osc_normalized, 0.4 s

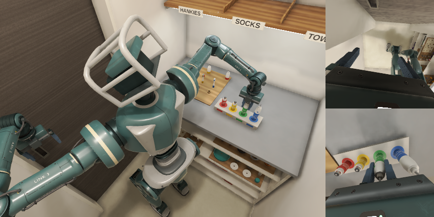R -172 -541 106, 1 0 -100, -99 -11 -1, 27. L 311 402 251, 0 0 -100, 0 -100 0, 110. Base. Camera -375 241 943, 51 -40 -76, -69 -72 -9

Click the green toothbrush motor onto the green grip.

[-0.001, -0.002, -0.006, 0.000, 0.000, 0.000, 0.21, 0.000, 0.000, 0.000, 0.000, 0.000, 0.000, -1.00, 0.000, 0.000, 0.000]
